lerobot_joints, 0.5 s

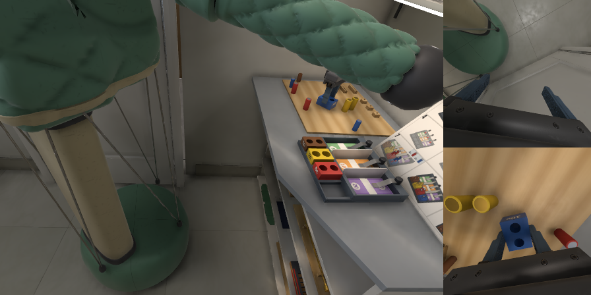R joints 50 66 -65 98 73 -80 130, 713 -511 828, 0 0 -100, -99 17 0, 49. L joints -67 -12 23 138 17 -73 -25, 14 352 656, 0 0 -100, 0 100 0, 110. Torso joints 736. Base. Camera -295 -707 1306, 61 44 -65, 63 -77 7
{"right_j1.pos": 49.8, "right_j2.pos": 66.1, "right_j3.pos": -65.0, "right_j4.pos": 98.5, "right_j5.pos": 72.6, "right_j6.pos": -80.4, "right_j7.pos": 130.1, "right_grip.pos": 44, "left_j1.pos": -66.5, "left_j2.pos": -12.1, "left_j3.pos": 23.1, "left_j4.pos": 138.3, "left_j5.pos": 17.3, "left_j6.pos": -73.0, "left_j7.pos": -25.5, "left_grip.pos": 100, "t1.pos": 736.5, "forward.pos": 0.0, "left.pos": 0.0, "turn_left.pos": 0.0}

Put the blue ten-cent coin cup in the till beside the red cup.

{"right_j1.pos": 48.7, "right_j2.pos": 76.7, "right_j3.pos": -66.5, "right_j4.pos": 108.2, "right_j5.pos": 75.6, "right_j6.pos": -77.1, "right_j7.pos": 121.6, "right_grip.pos": 36, "left_j1.pos": -66.6, "left_j2.pos": -12.1, "left_j3.pos": 23.1, "left_j4.pos": 138.4, "left_j5.pos": 17.3, "left_j6.pos": -73.1, "left_j7.pos": -25.4, "left_grip.pos": 100, "t1.pos": 735.5, "forward.pos": 0.1, "left.pos": 0.0, "turn_left.pos": 0.0}
